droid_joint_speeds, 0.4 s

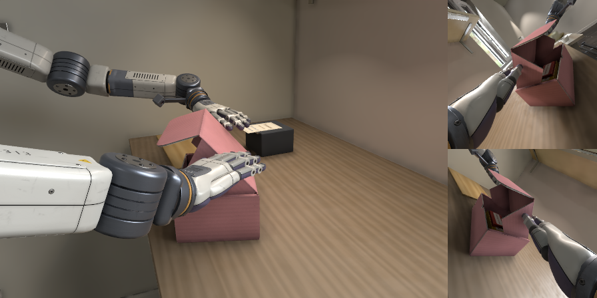R joints 66 54 -95 88 -7 7 80, 627 -183 909, 35 34 -87, 62 62 49, 29, tips 56 104 74, 28 144 97, 5 153 102, -18 145 97, -40 123 85. L joints 56 22 -49 40 118 -61 -86, 699 126 908, 15 -46 -87, -28 83 -48, 30, tips 56 -104 74, 28 -144 96, 5 -153 102, -17 -145 97, -40 -123 85. Torso joints 757. Base. Camera 538 -648 1181, 21 92 -33, 97 -23 -4

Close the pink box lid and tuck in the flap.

[-0.01, 0.00, 0.01, 0.01, 0.00, 0.00, -0.01, 0.71, -0.003, 0.001, 0.000, 0.000, 0.000, 0.000, 0.000, 0.000, 0.000, 0.000, 0.000, 0.000, 0.000, 0.000, 0.000, -0.01, 0.01, 0.00, 0.02, 0.00, 0.01, 0.01, 0.73, 0.000, 0.000, 0.000, -0.004, 0.001, 0.000, 0.000, 0.000, 0.000, 0.000, 0.000, 0.000, 0.000, 0.000, 0.000, 0.000, 0.000, 0.000, 0.000]
